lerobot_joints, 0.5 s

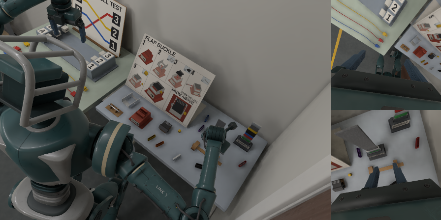R joints 106 120 -99 121 -106 75 28, 296 -558 106, 38 -18 -91, -43 -90 0, 38. L joints 119 31 -81 85 115 -115 61, 433 145 361, 0 0 -100, 0 -100 0, 110. Torso joints 322. Base. Camera -277 -399 1011, 60 9 -80, 28 -95 11
{"right_j1.pos": 105.7, "right_j2.pos": 119.8, "right_j3.pos": -99.4, "right_j4.pos": 120.8, "right_j5.pos": -105.7, "right_j6.pos": 75.4, "right_j7.pos": 27.6, "right_grip.pos": 35, "left_j1.pos": 119.1, "left_j2.pos": 31.0, "left_j3.pos": -80.6, "left_j4.pos": 84.7, "left_j5.pos": 114.8, "left_j6.pos": -115.3, "left_j7.pos": 61.5, "left_grip.pos": 100, "t1.pos": 321.9, "forward.pos": 0.0, "left.pos": 0.0, "turn_left.pos": 0.0}

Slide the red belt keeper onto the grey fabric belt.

{"right_j1.pos": 106.1, "right_j2.pos": 122.1, "right_j3.pos": -101.2, "right_j4.pos": 105.1, "right_j5.pos": -106.7, "right_j6.pos": 71.8, "right_j7.pos": 22.0, "right_grip.pos": 23, "left_j1.pos": 119.1, "left_j2.pos": 30.9, "left_j3.pos": -80.6, "left_j4.pos": 84.6, "left_j5.pos": 114.8, "left_j6.pos": -115.3, "left_j7.pos": 61.4, "left_grip.pos": 100, "t1.pos": 321.1, "forward.pos": 0.0, "left.pos": 0.1, "turn_left.pos": 0.0}
